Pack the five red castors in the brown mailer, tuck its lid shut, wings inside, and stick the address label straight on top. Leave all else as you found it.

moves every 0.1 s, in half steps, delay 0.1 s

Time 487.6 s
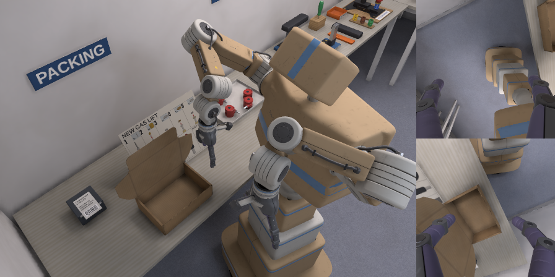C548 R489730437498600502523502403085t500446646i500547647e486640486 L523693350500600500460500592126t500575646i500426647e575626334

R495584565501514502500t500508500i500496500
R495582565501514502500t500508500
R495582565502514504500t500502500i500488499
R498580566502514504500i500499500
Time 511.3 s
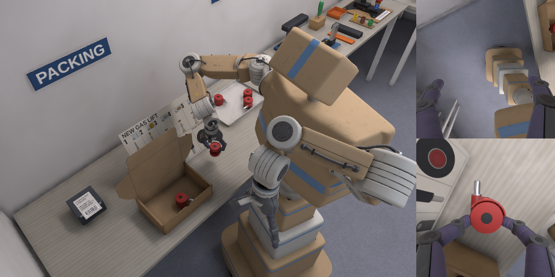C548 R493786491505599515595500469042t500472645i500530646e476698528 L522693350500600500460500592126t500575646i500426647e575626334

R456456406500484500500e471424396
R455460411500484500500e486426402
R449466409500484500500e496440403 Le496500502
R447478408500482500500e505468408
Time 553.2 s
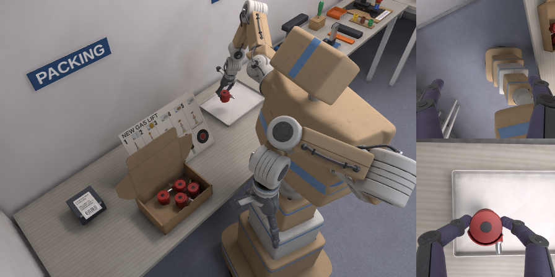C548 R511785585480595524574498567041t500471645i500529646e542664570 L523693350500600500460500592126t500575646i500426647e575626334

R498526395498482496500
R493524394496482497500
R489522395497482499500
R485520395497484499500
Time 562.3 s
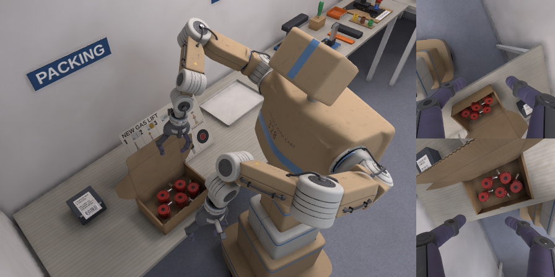C548 R456727440477597492592524531060t500461646i500538646e482644497 L485727357477597492408475469062t500540646i500461647e547646336

hold
hold
B500501499
B501504494
B503508485
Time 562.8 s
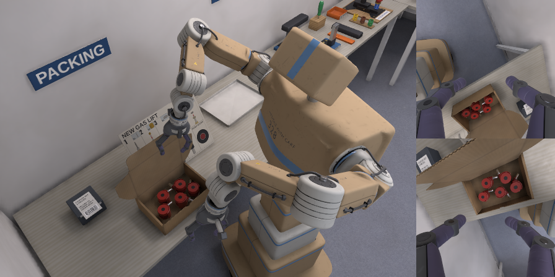C548 R456727440477597492592524531060t500461646i500538646e482644496 L485727357477597492408475469062t500540646i500461647e547646336

B505513476
B507518467
L503498496 B509523460
B511528451
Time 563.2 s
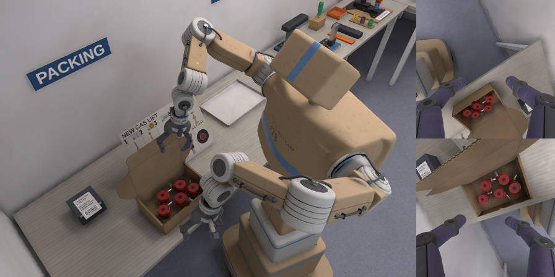C548 R457727443477597494594524525060t500461646i500538646e487644497 L480727357476597494406475475062t500540646i500461647e541646332

R504496498 B512531445
B514534439
B516537433
B517540427
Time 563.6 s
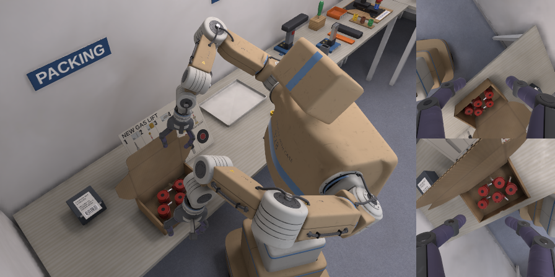C548 R459727447476597498597524509060t500461646i500538646e498644496 L468727360475597498404475491062t500540646i500461647e524646325

B517542425
B519544421
B519545419
B519544421
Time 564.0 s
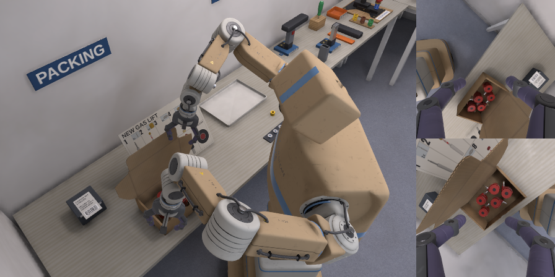C548 R464727454476597503596524486060t500461646i500538646e512644493 L452726367476597503404475513062t500540646i500461647e498646320

B519544420
B519543421
B518543422
B517541426
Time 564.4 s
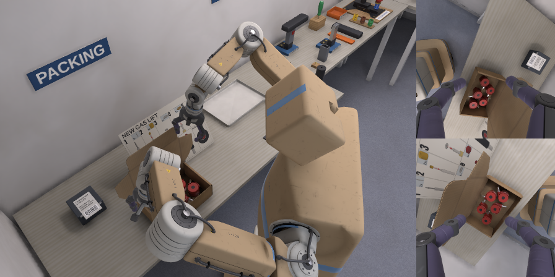C548 R470727460477597509590524464060t500461646i500538646e527644486 L437727378477597509410475536062t500540646i500461647e471646321

B517540429
B515536435
B514533440
B512529448
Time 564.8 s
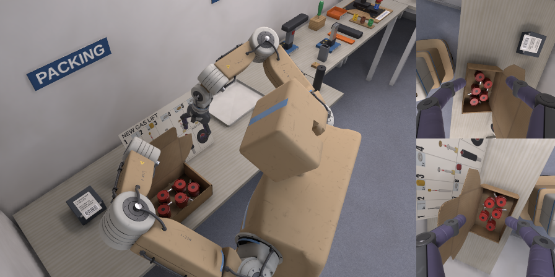C548 R477727463480597514580524445060t500461646i500538646e538644476 L427727390480597514420475555062t500540646i500461647e448646328

B510525455
B508522461
B506517470
B504512479
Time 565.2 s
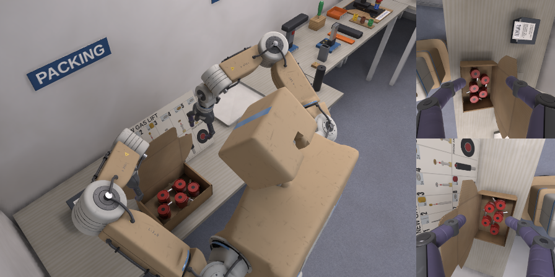C548 R481727465482597517571524434060t500461646i500538646e544644469 L422727400482597517429475566062t500540646i500461647e433646335

B503507488
hold
hold
hold
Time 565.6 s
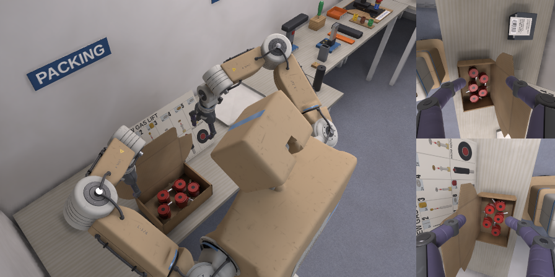C548 R483727465483597517568524431060t500461646i500538646e545644466 L420727403483597518432475569062t500540646i500461647e429646338

hold
hold
hold
R501504497e494518505 L501504497e496516505
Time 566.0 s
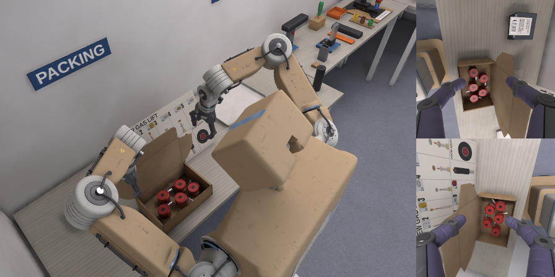C548 R483727465483597517568524431060t500461646i500538646e545644467 L420726403483597518432475569062t500540646i500461647e429646338

R502516499e492542515 L502516499e489538505
R502532499e491564518 L502532499e486558507
R502544499e489574519 L501544497e486568507
R503548496e490576516 L503548496e486570507
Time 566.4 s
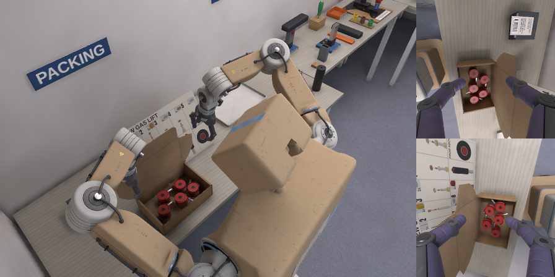C548 R483731465483597517568524431060t500461646i500538646e544652469 L420731403483597518432475569062t500540646i500461647e427653338

R503542496e490568512 L504544498e490564507
R503538496e492558506 L504538498e492558506
R501540497e493552504 L503538496e492558506
R501540497e495548503 L501540497e493558508
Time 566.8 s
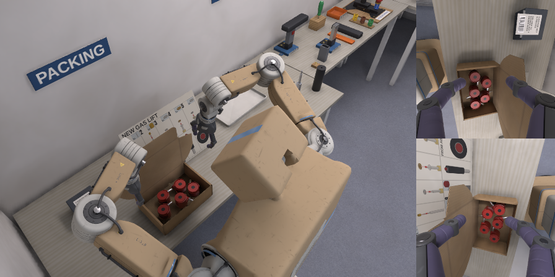C548 R483741465483597517568524431060t500461646i500538646e543666472 L421741403483597518432475569062t500540646i500461647e424667339

R502534499e496542502 L501534497e496550506
R504522498e499534498 L501522497e502538504
hold
hold
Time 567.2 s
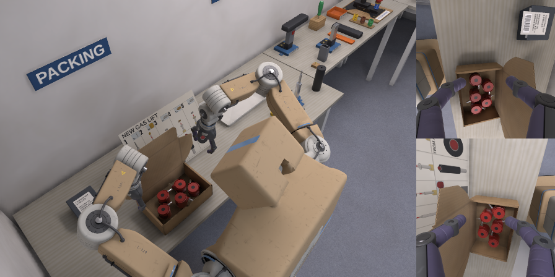C548 R483749465483597517568524431060t500461646i500538646e543675472 L420749403483597518432475569062t500540646i500461647e423677339

hold
hold
L502500499
R500500500t500507500i500493500 L500500500t500493500i500507500
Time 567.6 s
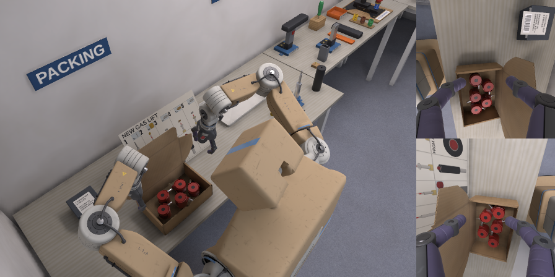C548 R483749465483597517568524431060t500461646i500538646e543675472 L420749403483597518432475569062t500540646i500461647e423677339

R493498508t500512500i500488500e495494494 L494498510t500488500i500512500e508496512
R485498519t500512500i500488500e495486489 L486498521t500488500i500512500e516488519
R481498528500502500500t500511500i500488500e491486487 L479498529500502500500t500488500i500512500e522486525
R479496533t500501500i500498500e488488486 L474498533t500497500i500506499e524490530
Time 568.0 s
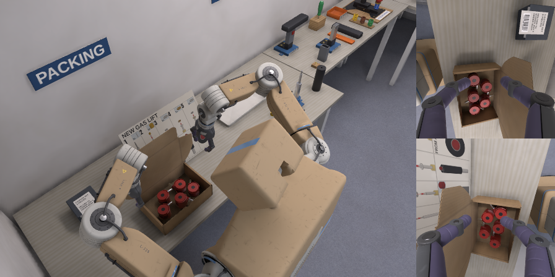C548 R481749467483597517568524431040t500472646i500529646e542674471 L419749405483597517432476569042t500529646i500471647e425676341

R473496536t500506498i500490497e485490483 L471498540t500487496i500519494e531492538
R472496537501502502500t500504500i500495500e480492483 L468496543501502502500t500497499i500505498e534500545
R474496538t500503501i500496501 L467496541t500487496i500517494
R475496535t500502501 L470498538t500503502i500495503
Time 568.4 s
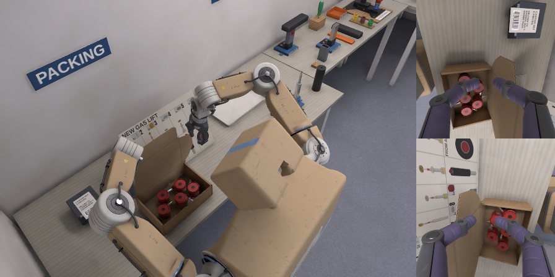C548 R475749476483597517567524430024t500479645i500520645e539671468 L412749414483597517433476570016t500518644i500485644e432674349

R476498532t500507498i500489497 L473500536t500495499i500508498
R481500528t500501500i500498499 L479500529t500505503i500492504
R484500522503502501500i500501501 L483502520
R488502513i500505502 L488502515501502502500
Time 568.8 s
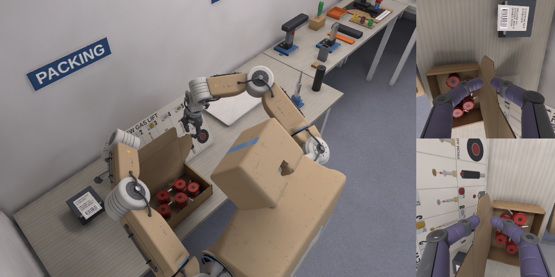C548 R470749484483597517567524430014t500483645i500514645e535673466 L405749423483597517433476570011t500516644i500488644e439679359

R496500505
hold
hold
hold
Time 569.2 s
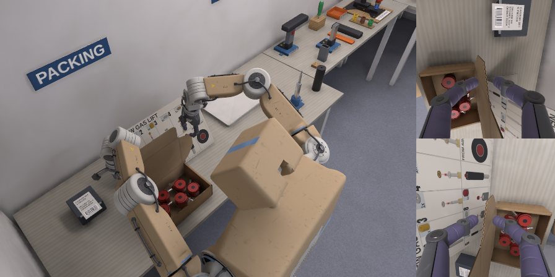C548 R468750486483597518566525429021t500481646i500518647e533674465 L403750426483597518434476571021t500519646i500482647e442682363

hold
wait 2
R500500496 L503500492
hold
hold
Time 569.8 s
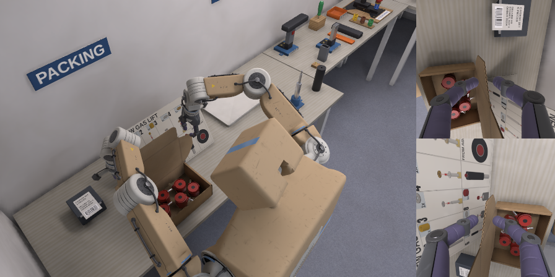C548 R468750486483597518566525429021t500481646i500519647e533674465 L403750425483597518434475571021t500519646i500481647e442681363

hold
R501518502 L498520496
R498540505 L496542500
R495544507 L495546503
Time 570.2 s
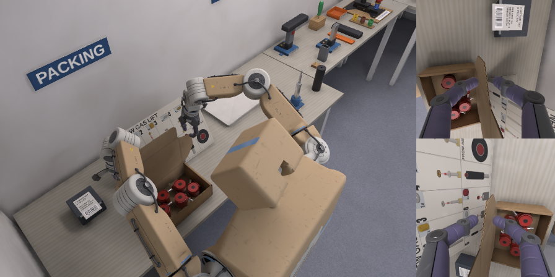C548 R468752486483597518566525430021t500481646i500519647e533675465 L403751425483597518434475571021t500519646i500481647e442682363

R496534505 L496536502
R498518501 L499518498
hold
hold
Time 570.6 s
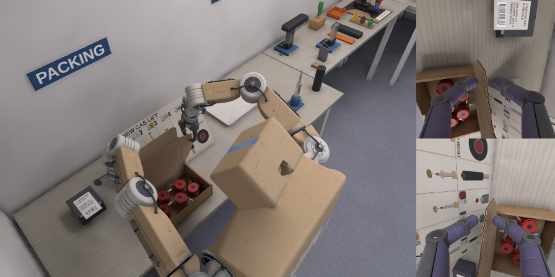C548 R466760488483597518566525429021t500481646i500519647e531679466 L402760427483597517434476571021t500519646i500481647e441688365

hold
hold
Rt500504500i500494500 Lt500494500i500505500
hold
Rt500505500 Lt500494500i500505500
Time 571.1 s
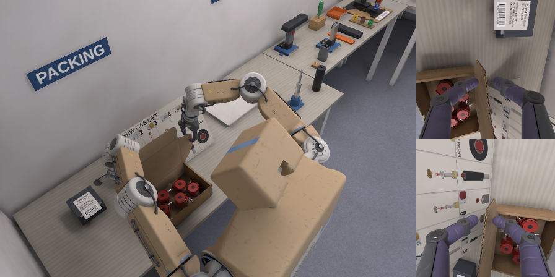C548 R466760488483597518566525429020t500481646i500518647e531679467 L402760427483597518434475571020t500518646i500482647e441688365

Rt500504500i500494499 Lt500494500i500505500
Rt500504500i500494499 Lt500494500i500505500
Rt500504500i500495500 Lt500494500i500505500
Rt500504500i500495500 Lt500495500i500506500
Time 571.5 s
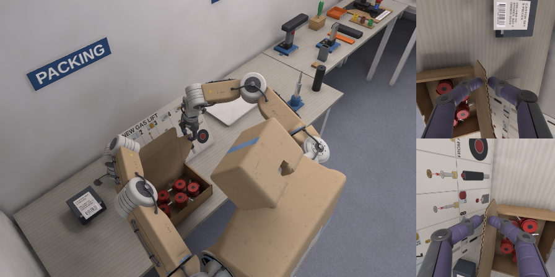C548 R466760488483597518566525429007t500487646i500511646e531679467 L402760427483597518434475571005t500510646i500488647e441688365

Rt500504500i500501500 Lt500499500i500506500
Rt500504500i500501499 Lt500494497i500509496
Rt500503499i500493498 Lt500488494i500517491
Rt500507496i500483493 Lt500482490i500523486
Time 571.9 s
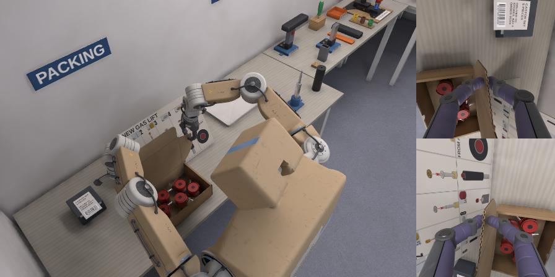C548 R466760488483597518566525429002t500491646i500510647e531679466 L402760427483597518434475571000t500508647i500492648e441688365

Rt500512493i500475488 Lt500483491i500522487
Rt500514492i500476487 Lt500483491i500523487
Rt500515492
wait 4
R503494496 L504496495
hold
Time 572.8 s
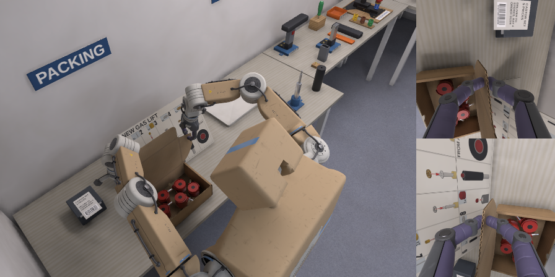C548 R466760488483597518567525429000t500492645i500506646e531680466 L402760427483597518434476571000t500507646i500493646e441688365

L504496494
L504496494
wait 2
R503496496499506503500 L505496493502494499500
R504496494497512504500 L507498492504488498500
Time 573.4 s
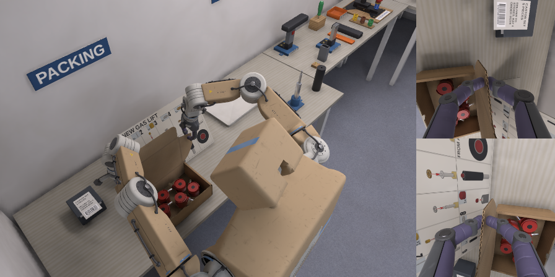C548 R466760487483597518566525429000t500492645i500506646e531679467 L402760427483597518434476571000t500507646i500493646e441688365

R508496489496522505500 L512498487504480495500
R508496485496530505500 L514498484506472495500
R510496484494532505500 L517496485506466495500
R509496482495534507500 L516496487505466493500
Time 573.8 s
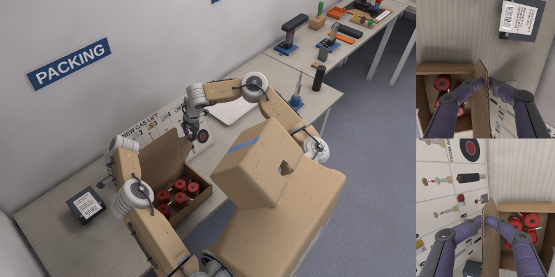C548 R467760486483597518554524419000t500492645i500506646e532680468 L403760425483597518423475559000t500507646i500493646e438687362

R508498480495534507500 L520498490507466492500
R505498479495534507500 L521498489508466494500
R504496478493534508500e498496496 L522496491508466494500
R505496475493532508500e499490494 L525498492507468492500e495498496
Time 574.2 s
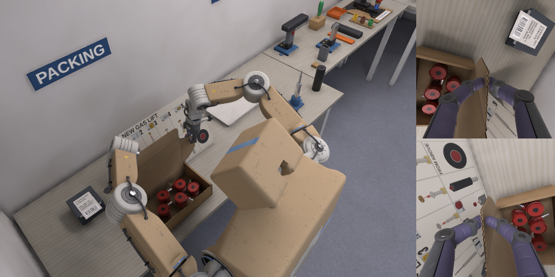C548 R469760484483597519530523407000t500491645i500506646e534681469 L406760423482597518410477536000t500507646i500493646e435686359

R506498472496534509500i500479488e502496499 L529500490508466494500e492492488
R509500469497534511500e505502504 L532500488511466495500e486490482
R510502466497534513500e505500502 L532502488513466495500e483494480
R508502467497534513500e502496499 L532502488512466496500e489494483
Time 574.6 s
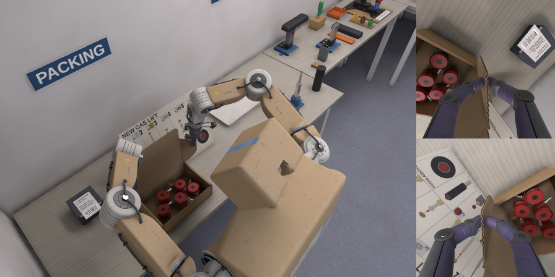C548 R471760479482596520504521402000t500491645i500505646e535679470 L410760421481596519403479510000t500507646i500493646e432684355

R508502467495536512500e500498500 L532504488513464495500e489498488
R509504469495536512500e498504501 L530504489512464494500e493498490
R507506470496534513500e497504499 L530506489512466494500e496498493
R505504470496534513500e495494494 L529504492512466494500e495502496
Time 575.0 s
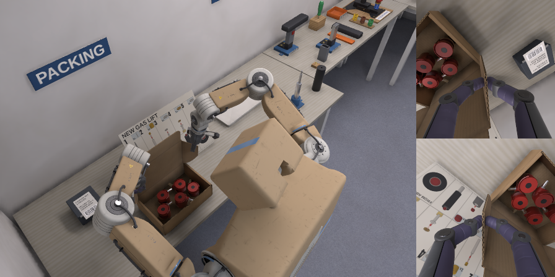C548 R473761473479595523476518404000t500491645i500505646e536678470 L416761419478595522403482482000t500507646i500493646e429683351

R505504470496534513500e492496493 L529504492512466494500
R504506473496534513500e491504496 L528506493512466494500
R504508473496534513500 L527508495512466494500
R502508474496532513500 L528508497513466495500
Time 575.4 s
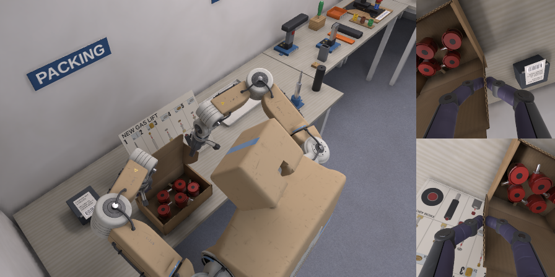C548 R473763468476594526451511414000t500492645i500505646e536678469 L421763418476594525411489457000t500506646i500493646e428683350

R502508474494532514500 L526508498515466495500e503502505
R502508477494532514500 L526508498514468493500e505496504
R502508477496528513500e485500488 L523508497513472495500e503502505
R504510478499524512500e485492483 L521510494513478498500
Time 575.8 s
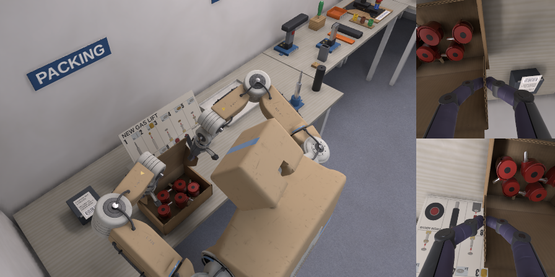C548 R473765463473592528431502428000t500492645i500505646e533679468 L426765418473592528424498435000t500506646i500493646e428684351

R510514479504514512500e484498486 L520514487513486503500
R513516482508504512500 L519516484511496508500
R516518483512500510500 L518518482510500511500
R516518483512500510500 L516520483512500510500
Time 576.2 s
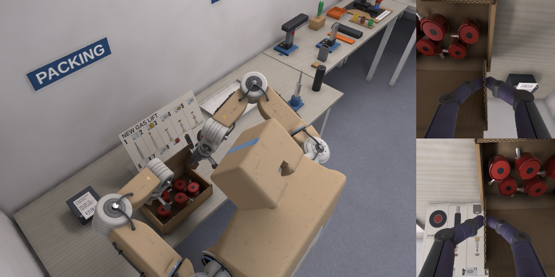C548 R475768459468589534423497436000t500492645i500505646e530678465 L430768416468589533432503427000t500506646i500493646e428686351

R514520484512500510500 L517520485512500510500
R512520485511500512500e470506472 L515520486510500511500e509506513
R513520486513500512500e463500458 L515522486513502512500e516498519
R513520486514500513500e455502447 L513522486514502513500
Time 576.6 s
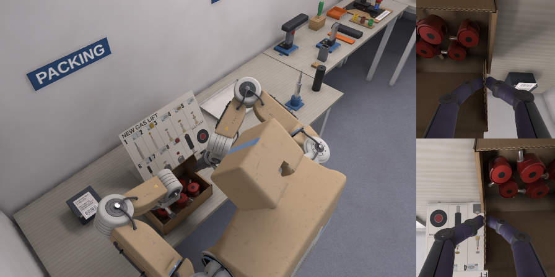C548 R478773456461583541423496436000t500492645i500505646e524680461 L433773413461583540432504427000t500506645i500493646e428688353

R510516488510500511500e462504452 L510516488510500511500
R507510492508500507500e473504464 L507510492507500505500
Re487504484 L505504497504500503500
L504500498
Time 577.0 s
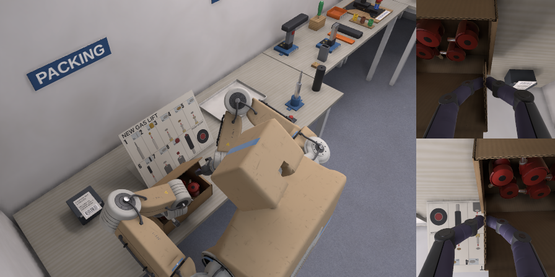C548 R479776454455576547424495435000t500492645i500505646e516680450 L434777411456576547431505428000t500506645i500493646e431689357

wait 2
Rt500512494i500483491
Rt500505498i500493497
Rt500499500i500501500
Rt500497500i500503500
Rt500495500i500505500
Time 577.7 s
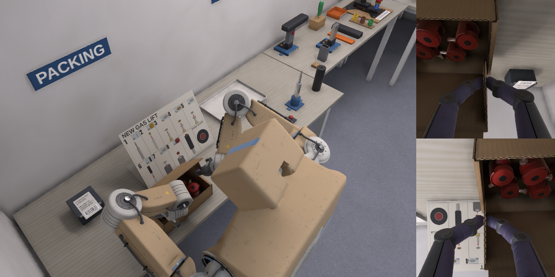C548 R479777454455575548424496436000t500491645i500506646e516680450 L434777411455576548431505428000t500506645i500493646e431689357

Rt500493500i500509500
Rt500493500
hold
Rt500500501
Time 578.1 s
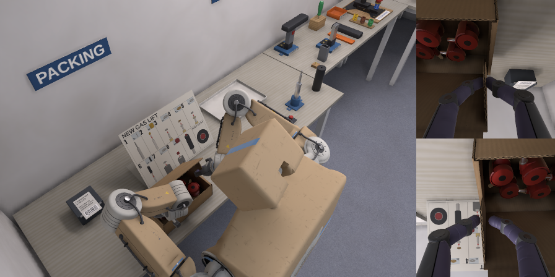C548 R479777454455575548424495436014t500483645i500514646e516680450 L434777411455576548431505428000t500506645i500493646e431689357

hold
R503498496t500502500
R514492484
R528486470t500501500e489480465
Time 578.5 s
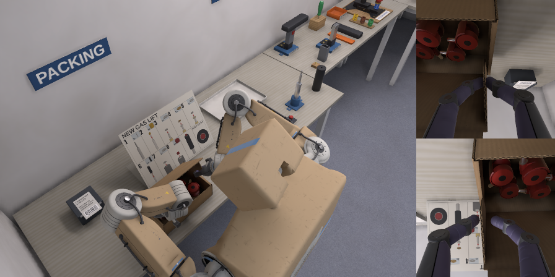C548 R479777454455575548424496436017t500483646i500516646e516681450 L434777411455576548431505428000t500506645i500493646e431689357

R531484468e487470448
R530488476e491476460
R536492500e503488492
R542496530500498500500e516496532
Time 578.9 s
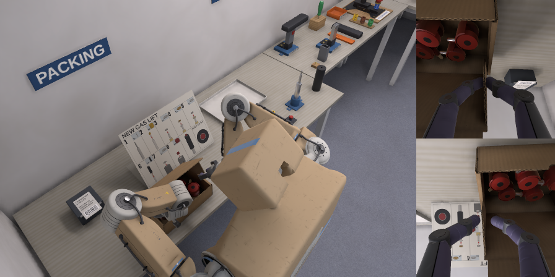C548 R485774448455575548424495435016t500484646i500516646e513676440 L434777411455576548431505428000t500506645i500492646e431689357

R531498561504486491500
R513500579509472482500e594512645
R494500581512460476500e624532659
R479498574513454473500e629548634
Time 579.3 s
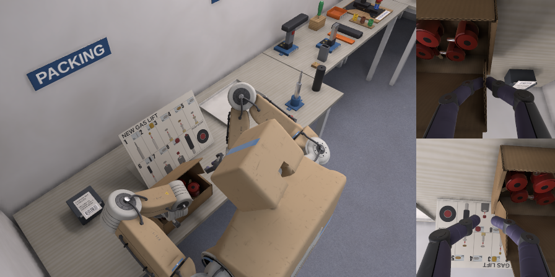C548 R491774459455577545431502428016t500484646i500516646e523676457 L434777411455576548431505428000t500506645i500493646e431689357

R470494565514450475500e609544590
R466494557514448475500
R464492548515448477500
R462490540513448478500
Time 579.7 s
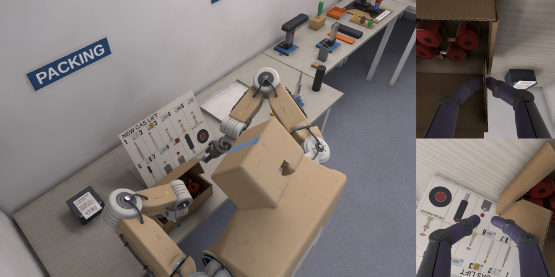C548 R485774474456582537463521410016t500484646i500516646e546683478 L435777411455576548431505428000t500506645i500493646e431689357

R460490532514448479500
R461490524515448481500
R463490515515446481500e488512499
R462490506513446482500e485508497
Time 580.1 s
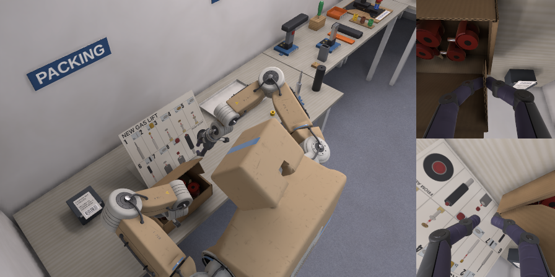C548 R476773482457586529503533406016t500484646i500516646e549684479 L435777411455576548431505428000t500506645i500493646e431689357

R463492498513446482500
R463490494512446485500
R463490485513446486500
R464492478512446489500
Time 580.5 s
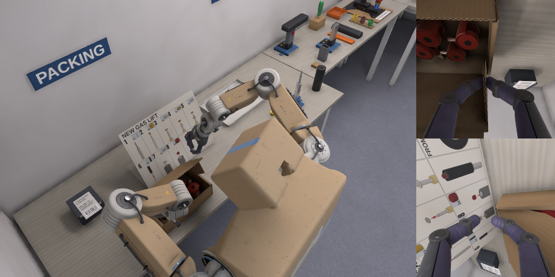C548 R468772482459589520544538419016t500484646i500516646e545685477 L435777411455576548431505428000t500506645i500493646e432689357

R465492471512446489500
R468494467512446489500
R468494463512446492500
R468496460510446493500
